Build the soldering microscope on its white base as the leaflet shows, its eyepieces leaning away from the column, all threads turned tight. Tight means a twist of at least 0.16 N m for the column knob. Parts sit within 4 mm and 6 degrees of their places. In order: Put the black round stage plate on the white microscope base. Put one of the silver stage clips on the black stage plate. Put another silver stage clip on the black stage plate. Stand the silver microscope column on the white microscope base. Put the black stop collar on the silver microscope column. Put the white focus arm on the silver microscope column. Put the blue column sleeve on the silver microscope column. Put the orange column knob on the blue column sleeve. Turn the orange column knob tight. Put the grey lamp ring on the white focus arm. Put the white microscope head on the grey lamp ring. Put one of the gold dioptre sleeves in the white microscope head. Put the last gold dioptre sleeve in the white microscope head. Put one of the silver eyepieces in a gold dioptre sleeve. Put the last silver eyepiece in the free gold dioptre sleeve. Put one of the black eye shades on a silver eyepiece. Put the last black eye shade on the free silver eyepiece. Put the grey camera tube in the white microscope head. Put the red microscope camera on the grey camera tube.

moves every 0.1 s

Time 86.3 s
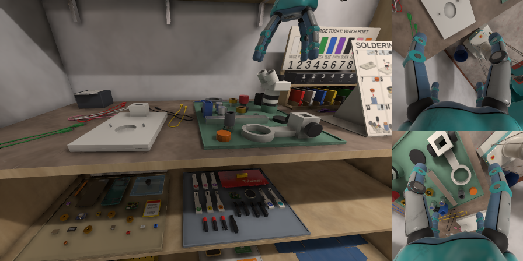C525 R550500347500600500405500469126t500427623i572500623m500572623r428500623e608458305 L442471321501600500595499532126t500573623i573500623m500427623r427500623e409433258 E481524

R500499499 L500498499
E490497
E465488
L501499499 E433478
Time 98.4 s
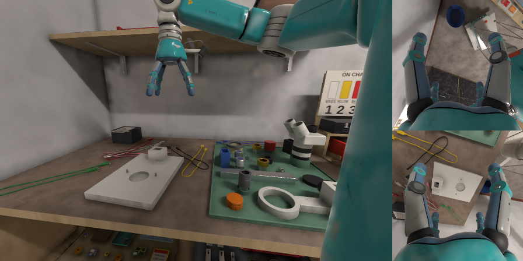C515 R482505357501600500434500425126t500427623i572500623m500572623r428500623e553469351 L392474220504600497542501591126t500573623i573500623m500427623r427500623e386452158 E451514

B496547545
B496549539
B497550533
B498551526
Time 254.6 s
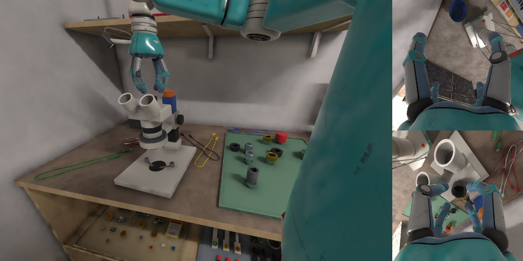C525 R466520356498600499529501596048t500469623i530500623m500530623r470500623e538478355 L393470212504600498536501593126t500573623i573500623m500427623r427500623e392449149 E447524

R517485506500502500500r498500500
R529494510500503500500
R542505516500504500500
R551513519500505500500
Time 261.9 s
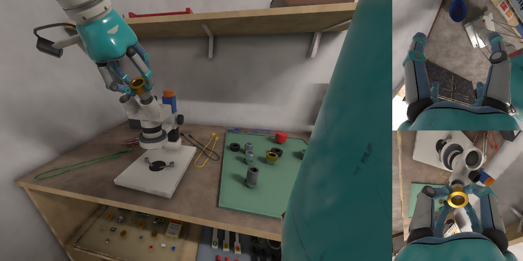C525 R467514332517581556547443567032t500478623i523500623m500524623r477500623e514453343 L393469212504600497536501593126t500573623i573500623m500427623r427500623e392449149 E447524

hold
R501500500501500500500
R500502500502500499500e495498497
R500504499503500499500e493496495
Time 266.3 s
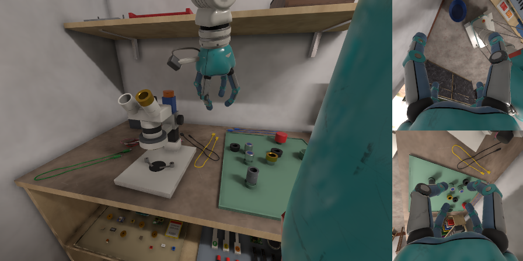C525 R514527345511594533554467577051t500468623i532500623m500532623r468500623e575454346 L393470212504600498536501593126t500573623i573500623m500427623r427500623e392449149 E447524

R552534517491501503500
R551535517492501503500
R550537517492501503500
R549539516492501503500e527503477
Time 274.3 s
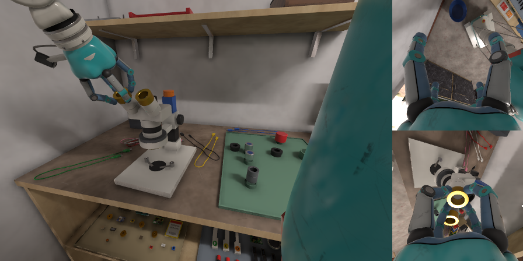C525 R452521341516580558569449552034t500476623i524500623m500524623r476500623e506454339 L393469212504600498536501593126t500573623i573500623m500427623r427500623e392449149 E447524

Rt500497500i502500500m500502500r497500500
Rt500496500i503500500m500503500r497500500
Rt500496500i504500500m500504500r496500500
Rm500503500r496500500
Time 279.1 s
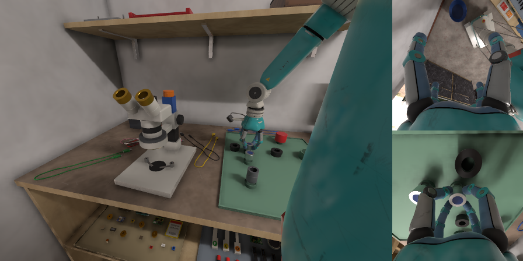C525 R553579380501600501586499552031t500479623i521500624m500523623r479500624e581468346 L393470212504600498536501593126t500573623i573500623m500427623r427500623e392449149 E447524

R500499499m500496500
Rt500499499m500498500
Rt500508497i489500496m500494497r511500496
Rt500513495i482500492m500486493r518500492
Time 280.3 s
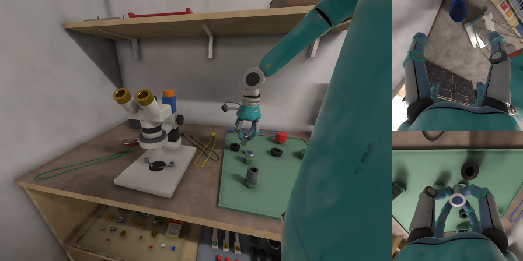C525 R544567377502600505586496551026t500480623i519500623m500520622r480500623e585463343 L393469212504600497536501593126t500573623i573500623m500427623r427500623e392449149 E447524

R451466479507501498500
R451464477508501497500
R453463475508501497500
R454463472508501498500e476492509
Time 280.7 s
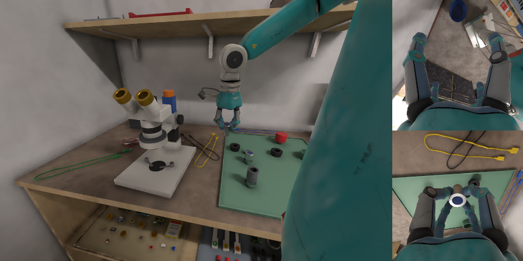C525 R523551368506598517586486550026t500480623i519500623m500520622r480500623e580460345 L393469212504600497536501593126t500573623i573500623m500427623r427500623e392449149 E447524

R457462470509501498500e471491510
R459460468509501498500e466488509
R462460465509501497500e461488509
R465460464509501497500e457487507
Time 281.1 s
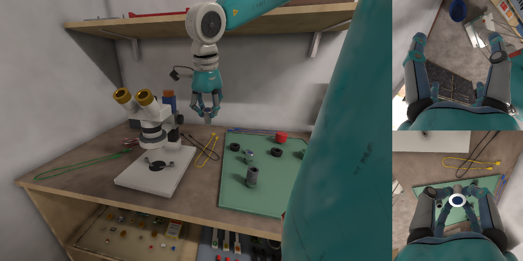C525 R505535354509595530586477546026t500480623i519500623m500520622r480500623e566455349 L393469212504600497536501593126t500573623i573500623m500427623r427500623e392449149 E447524

R467460462508501498500e454483503
R468459461508501498500
R467460461508501498500i478501489m500483492r522501489
R464463462508501498500i478501489r522501489
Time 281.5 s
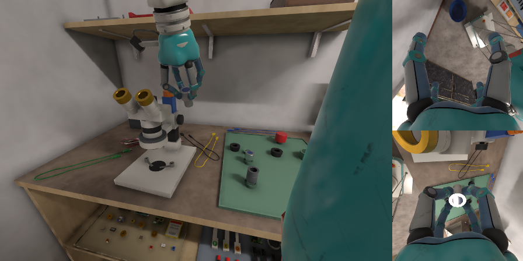C525 R490517338512590542586469541026t500480623i519500623m500520622r480500623e544448349 L393470212504600497536501593126t500573623i573500623m500427623r427500623e392449149 E447524

R460469467509501497500i478501489r522501489e436479481
R457477473510501497500i478501489r522501489
R458488483509501498500i478502489r522502489
R464498493508501499500i478502489r522502489
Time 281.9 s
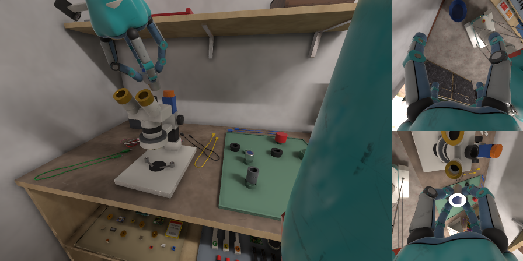C525 R472508327517583554585460535026t500480623i519500623m500520622r480500623e518441340 L393470212504600498536501593126t500573623i573500623m500427623r427500623e392449149 E447524

R477506502505500499500i478502489r522502489
R489509505503500500500i478502489r522502489
R497506504i478502489r522502489
Ri478502488r522502489
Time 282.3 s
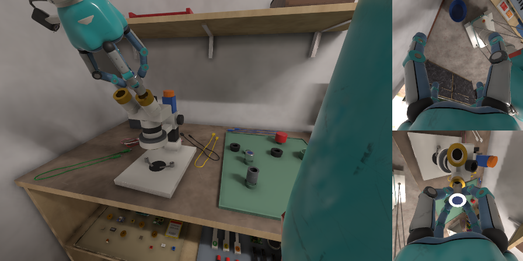C525 R465511328518580558585458532026t500480623i519500623m500520622r480500623e511444337 L393470212504600497536501593126t500573623i573500623m500427623r427500623e392449149 E447524

Ri478502488r522502489
Ri478502488r522502489
Ri478502488r522502489
R501500500500499500500i478502489r522502489
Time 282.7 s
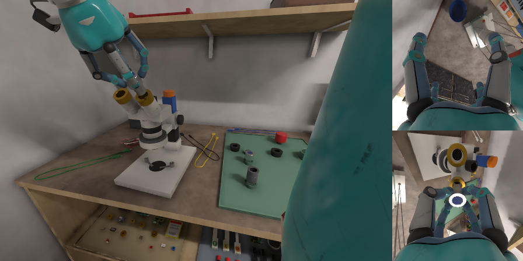C525 R465511328517580558585458532026t500480623i519500623m500520622r480500623e511444337 L393470212504600498536501593126t500573623i573500623m500427623r427500623e392449149 E447524

R502502501i478502489r522502489
R502503502i478502489r522502489
R502503503500500501500i478502489r522502489
R502503503i478502489r522503489
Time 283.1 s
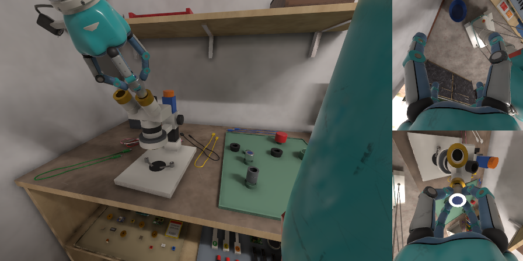C525 R465512329517580558585458533026t500480623i519500623m500520622r480500623e512445338 L393470212504600498536501593126t500573623i573500623m500427623r427500623e392449149 E447524

R502503502i478503489r522503489
R501503502i478503489m500484493r522503489
R501503503i478503489r522503489
R501503503i478503489r522503489
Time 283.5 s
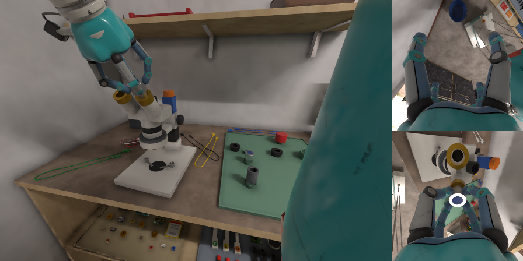C525 R466514331516580558585459533026t500480623i519500623m500520622r480500623e512446339 L393470212504600498536501593126t500573623i573500623m500427623r427500623e392449149 E447524

R502502502i478503488r522503489
R502502502i478503488r522503489
R502503502i478503488r522503488
R502503503i478503488r522503488
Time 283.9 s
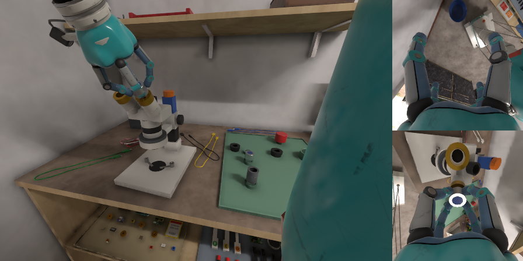C525 R466516332516580558585459533026t500480623i519500623m500520622r480500623e512447340 L393470212504600498536501593126t500573623i573500623m500427623r427500623e392449149 E447524

R501502503i478503488r522503488
R501501501i478503488r522503489
Ri478503488r522503489
Ri478503488r522503489
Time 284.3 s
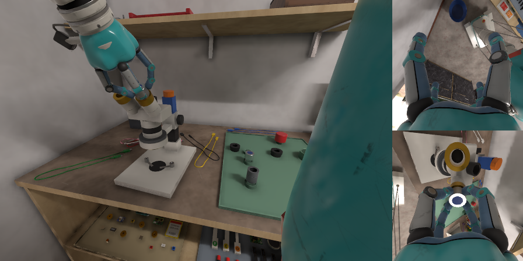C525 R466517333516580558585459533026t500480623i519500623m500520622r480500623e513447340 L393470212504600498536501593126t500573623i573500623m500427623r427500623e392449149 E447524

Ri478503488r522503489
Rt500511496i483502492m500487495r517503493
Rt500504499i494501498m500496499r506501498
Rt500499500i501500500m500501500r499500500
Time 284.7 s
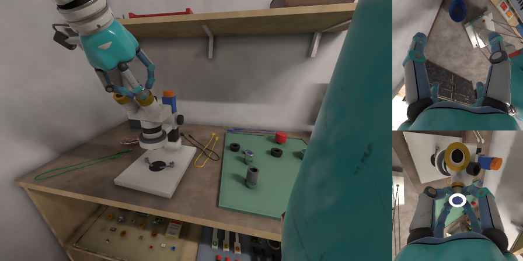C525 R466517333516580558585459533027t500480623i519500623m500520623r480500623e513447340 L393470212504600498536501593126t500573623i573500623m500427623r427500623e392449149 E447524

Rt500498500i502500500m500502500r498500500
Rt500497500i503500500m500503500r497500500
Rt500496500i504500500m500504500r496500500
Rt500496500i505500500m500504500r496500500
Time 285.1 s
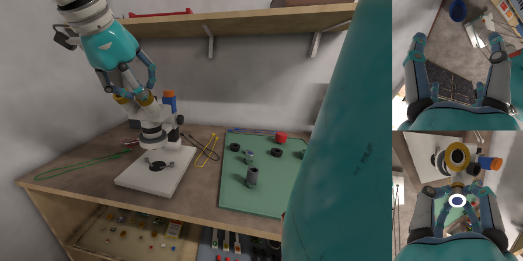C525 R466517333516580558585459533034t500476623i523500623m500523623r476500623e513447340 L393470212504600497536501593126t500573623i573500623m500427623r427500623e392449149 E447524

hold
hold
hold
R500497499
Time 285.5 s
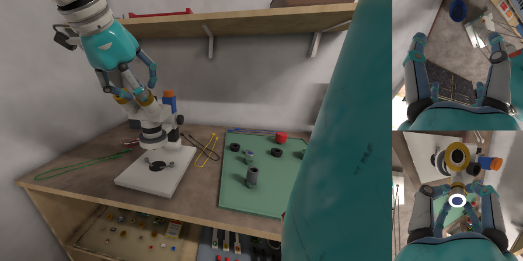C525 R466517333516580558585459533039t500474623i527500624m500526623r474500624e513447340 L393470212504600498536501593126t500573623i573500623m500427623r427500623e392449149 E447524

R500489494
R500481489t500498500i502500500m500502500r498500500
R506475493499500500500
R515472501497500501500t500498500m500502500
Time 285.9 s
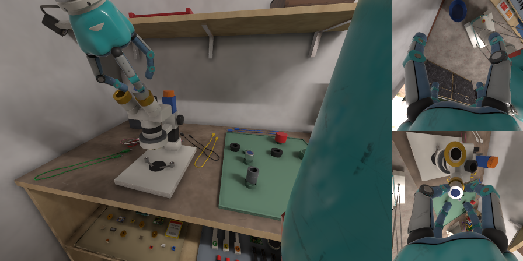C525 R466512330516580558585459533041t500473623i528500624m500527623r473500624e514444339 L393470212504600497536501593126t500573623i573500623m500427623r427500623e392449149 E447524

R530468511494499501500e544483509
R542466517492499501500
R551470520491500502500
R556478522490499502500
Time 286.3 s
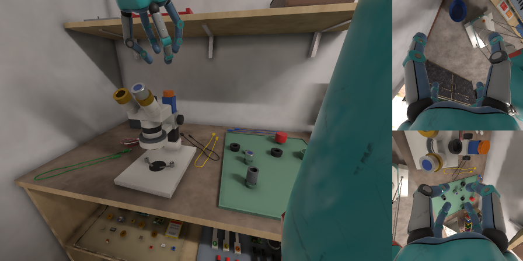C525 R483498336514586548585465538044t500471623i529500624m500528623r472500624e539439344 L393470212504600498536501593126t500573623i573500623m500427623r427500623e392449149 E447524

R558488524489499502500
R558498525489499502500
R556511524489499502500
R553523522489500503500
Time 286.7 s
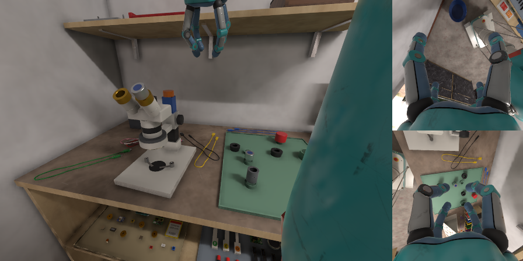C525 R508497346509594534586475545044t500471623i529500624m500528623r472500624e574447343 L393470212504600498536501593126t500573623i573500623m500427623r427500623e392449149 E447524

R547534520490500502500
R541542518492499502500
R535549515493499501500
R531553513494500501500
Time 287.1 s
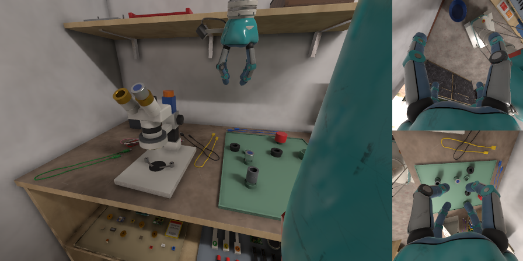C525 R524513353506597522586483549044t500471623i529500624m500528623r472500624e594456334 L393470212504600498536501593126t500573623i573500623m500427623r427500623e392449149 E447524

R527555511494500502500e514509490
R524557510494500502500e509507495
R522557510494499502500
R522557510494499502500
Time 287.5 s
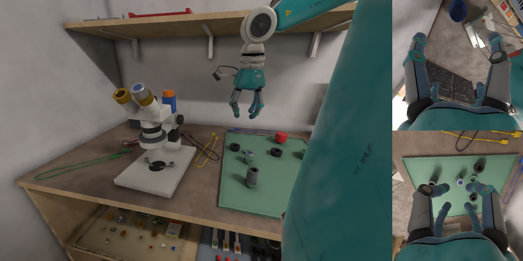C525 R536538358504599513586490550044t500471623i529500624m500529623r472500624e598458332 L393469212504600498536501593126t500573623i573500623m500427623r427500623e392449149 E447524

R522555510494500502500
R521553509495500502500
R519547508495499502500
R515539506496499501500
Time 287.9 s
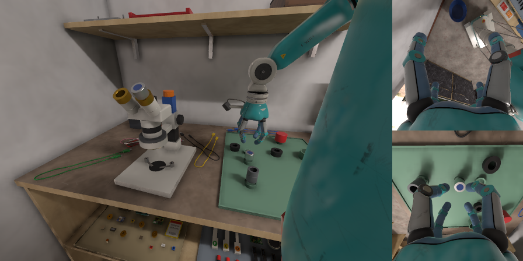C525 R546564362502600503585497552044t500471623i529500624m500529623r472500624e592460338 L393469212504600498536501593126t500573623i573500623m500427623r427500623e392449149 E447524

R509528503498500501500
R504519501
R501509501
R501502500
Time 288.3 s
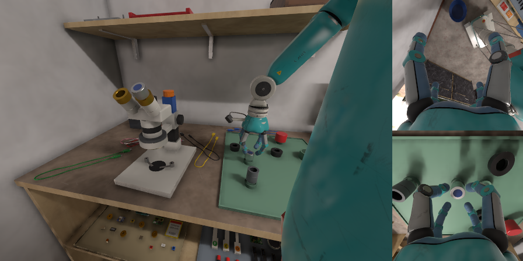C525 R548574363501600501585499552044t500471623i529500624m500529623r472500624e587463342 L393469212504600498536501593126t500573623i573500623m500427623r427500623e392449149 E447524

hold
hold
R500505499
R500511500499500500500
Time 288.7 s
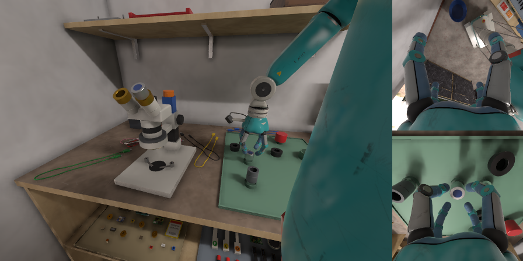C525 R549574364501600501585499552044t500471623i529500624m500529623r472500624e586463343 L393469212504600498536501593126t500573623i573500623m500427623r427500623e392449149 E447524

R501512500
R501509500t500505500i495500500m500496500r505500500
R500504499500501500500t500506500i494500500m500495500r506500500
Rt500506500i494500500r506500500
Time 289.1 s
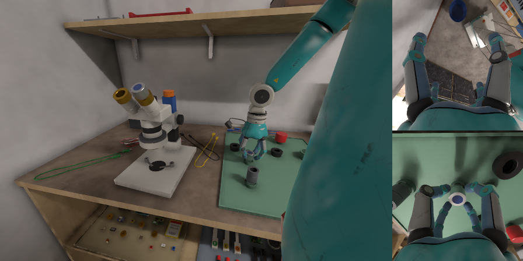C525 R549579363501600500586499552038t500475623i526500624m500526623r475500624e583465345 L393469212504600498536501593126t500573623i573500623m500427623r427500623e392449149 E447524

R500499500t500506500i494500500m500495500r506500500
Rt500506500i494500500m500495500r506500500
Rt500506499i494500499m500495500r506500499
Rt500502499i497500499m500499500r503500499
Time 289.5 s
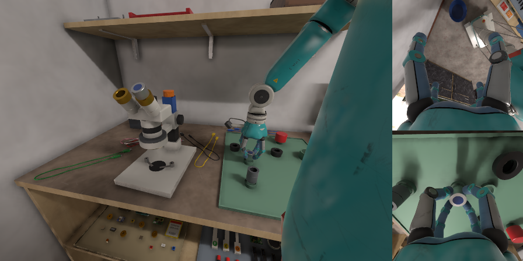C525 R548579363501600500586499551029t500480624i521500624m500522624r479500624e583465345 L393469212504600498536501593126t500573623i573500623m500427623r427500623e392449149 E447524

Rt500507496i490500495m500492496r510500495
Rt500512494i482500491m500484492r517500491
Rt500515493i478500489m500480490r522500489
R500496499r521500489
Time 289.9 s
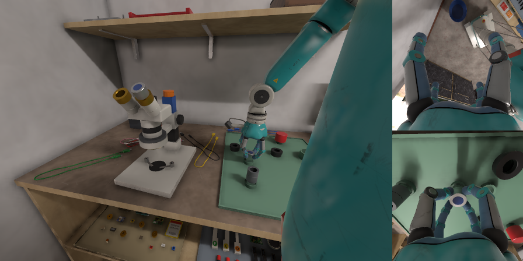C525 R549579363501600500586499551027t500481623i520500623m500521623r480500623e583465345 L393469212504600497536501593126t500573623i573500623m500427623r427500623e392449149 E447524

R500486499
R498475499
R490470497502500500500
R479469493504500499500
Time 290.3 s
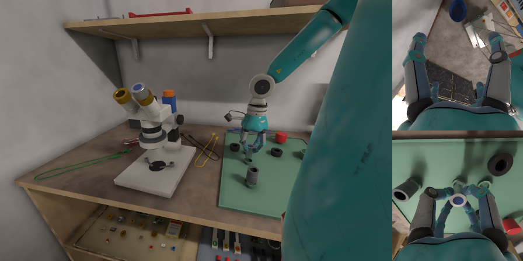C525 R546571363501600501586499552026t500481623i520500623m500521622r481500623e588462341 L393469212504600497536501593126t500573623i573500623m500427623r427500623e392449149 E447524

R467465490505500498500
R458459487507501498500
R454457486508501498500
R453457486508501498500
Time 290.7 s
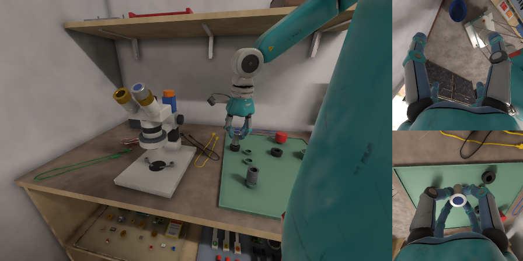C525 R530555358503599511586491550026t500481623i520500623m500521622r481500623e586459342 L393469212504600497536501593126t500573623i573500623m500427623r427500623e392449149 E447524

R453456487507500497500
R453457487508500497500
R452457487509501498500
R452457488509501498500
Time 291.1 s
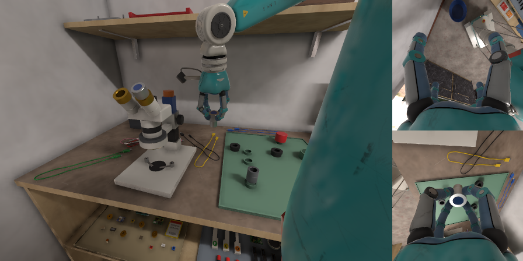C525 R509536353507597523586482548026t500481623i520500623m500521622r481500623e571456347 L393469212504600497536501593126t500573623i573500623m500427623r427500623e392449149 E447524

R452457488509501497500
R452457488509501497500
R451459488509501498500e445480498
R450461487509500498500e443478492
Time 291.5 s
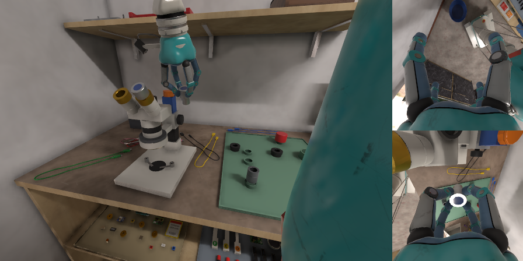C525 R490520349511593534586474544026t500481623i520500623m500521622r481500623e548449349 L393469212504600497536501593126t500573623i573500623m500427623r427500623e392449149 E447524

R448465484509500498500
R446470480509501498500
R447481476510501498500
R450491474511501498500
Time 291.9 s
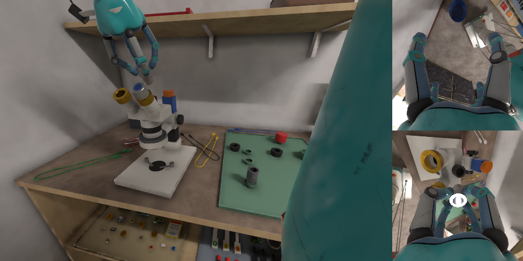C525 R464506341515586548585464538026t500481623i520500623m500521622r481500623e521443342 L393469212504600497536501593126t500573623i573500623m500427623r427500623e392449149 E447524

R460501476509500498500
R471508479507500499500
R484511488505500500500
R493511497
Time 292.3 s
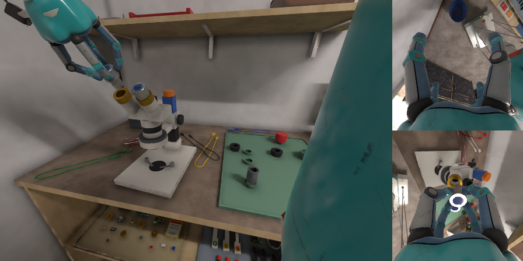C525 R450508333517580558585458533026t500481623i520500623m500521622r481500623e503445333 L393470212504600497536501593126t500573623i573500623m500427623r427500623e392449149 E447524

R499506500
R501501500500500500500
hold
hold
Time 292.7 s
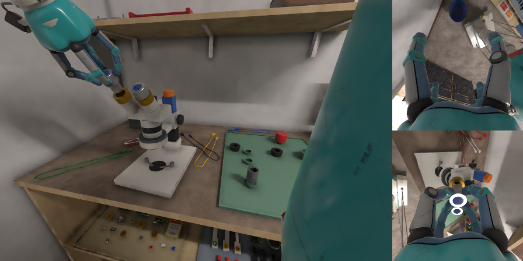C525 R450510333517580558585458533026t500481623i520500623m500521622r481500623e502446333 L393469212504600497536501593126t500573623i573500623m500427623r427500623e392449149 E447524

R501499500
R501501500
R501503501500500499500
R501504501
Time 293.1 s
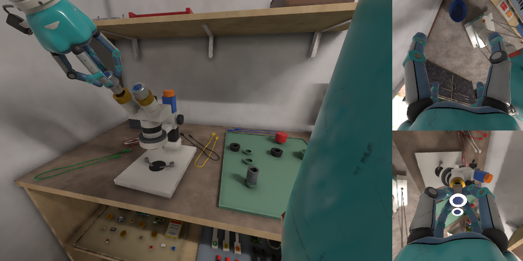C525 R450511333518580558584457533026t500481623i520500623m500521622r481500623e502447333 L393469212504600497536501593126t500573623i573500623m500427623r427500623e392449149 E447524

R501503502
R502503503
R502503503
R502503502
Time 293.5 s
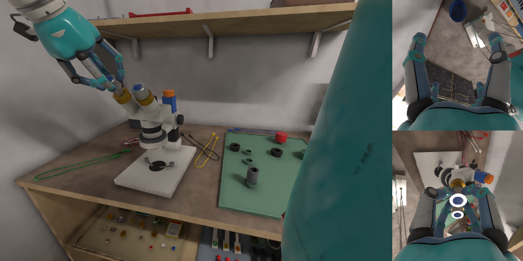C525 R450513334518580558584457533026t500481623i520500623m500521622r481500623e502448334 L393469212504600497536501593126t500573623i573500623m500427623r427500623e392449149 E447524

R502503502
R502503503
R502502503
R502502502
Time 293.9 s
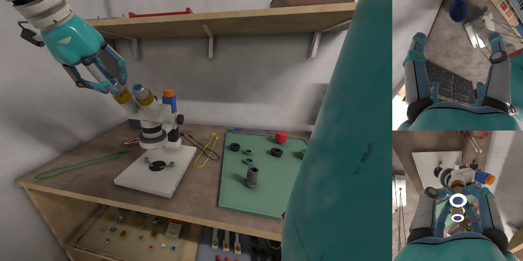C525 R450515336518580558584457533026t500481623i520500623m500521622r481500623e503449335 L393469212504600497536501593126t500573623i573500623m500427623r427500623e392449149 E447524

R502503502
R501503503
R501502502
R501501501
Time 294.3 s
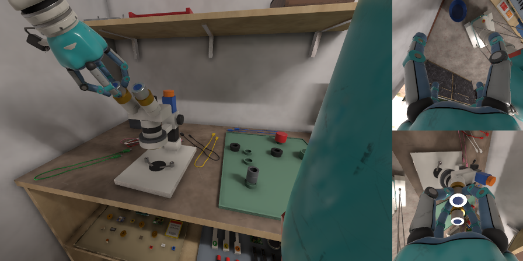C525 R451517337518580558584457533026t500481623i520500623m500521622r481500623e503450335 L393469212504600497536501593126t500573623i573500623m500427623r427500623e392449149 E447524

hold
R502500500500501500500
hold
hold
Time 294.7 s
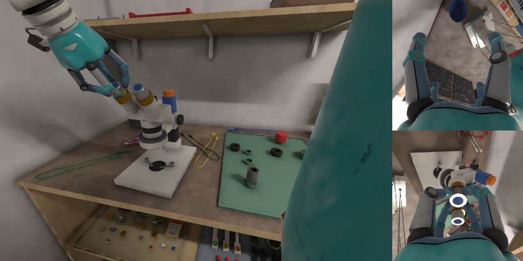C525 R451517337518580558584457532026t500481623i520500623m500521622r481500623e503450336 L393470212504600498536501593126t500573623i573500623m500427623r427500623e392449149 E447524

Rt500510495i484500493m500486494r515500493
Rt500504498i494500498m500495498r505500498
Rt500499500i501500500m500501500r499500500
Rt500498500i502500500m500502500r498500500
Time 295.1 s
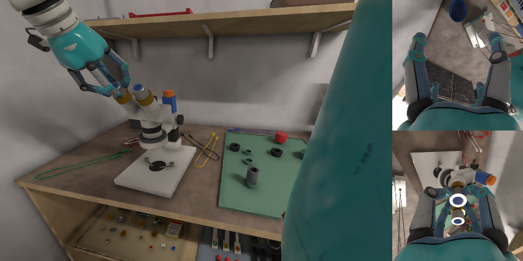C525 R451517337518580558584457532028t500481623i521500623m500521623r480500623e503450336 L393470212504600498536501593126t500573623i573500623m500427623r427500623e392449149 E447524

Rt500497500i503500500m500503500r497500500
Rt500496500i504500500m500504500r496500500
Rt500495500i505500500m500505500r495500500
Ri503500500m500502500
